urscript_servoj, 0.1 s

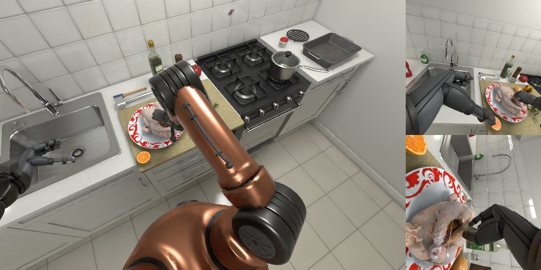R joints -18 69 -31 99 -22 -43 -21, 614 -123 133, 50 -25 -83, 66 72 18, 6, tips 13 26 105, 13 53 105, 5 37 60, -8 34 54. L joints 24 15 -2 133 -73 -37 90, 454 200 359, 24 -81 -54, -94 -33 7, 81, tips 13 10 103, 18 -89 104, 3 -89 105, -11 -90 102. Torso joints 361. Camera 42 -33 827, 48 -26 -84, -48 -88 0
servoj([-0.3136, 1.2085, -0.5495, 1.7271, -0.3884, -0.7433, -0.3641]) # right
rq_move(236) # right
set_thumb([0.013, 0.026, 0.105]) # right
set_index([0.013, 0.053, 0.105]) # right
set_middle([0.005, 0.037, 0.060]) # right
set_ring([-0.008, 0.034, 0.054]) # right
servoj([0.4111, 0.2660, -0.0421, 2.3195, -1.2699, -0.6381, 1.5641]) # left
rq_move(0) # left
set_thumb([0.013, 0.010, 0.103]) # left
set_index([0.018, -0.089, 0.104]) # left
set_middle([0.003, -0.089, 0.105]) # left
set_ring([-0.011, -0.090, 0.102]) # left
set_torso([0.361])

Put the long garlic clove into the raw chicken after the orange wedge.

servoj([-0.3114, 1.2443, -0.5594, 1.7074, -0.3882, -0.7600, -0.3538]) # right
rq_move(247) # right
set_thumb([0.013, 0.029, 0.104]) # right
set_index([0.013, 0.050, 0.105]) # right
set_middle([0.005, 0.036, 0.061]) # right
servoj([0.4108, 0.2633, -0.0417, 2.3201, -1.2720, -0.6371, 1.5671]) # left
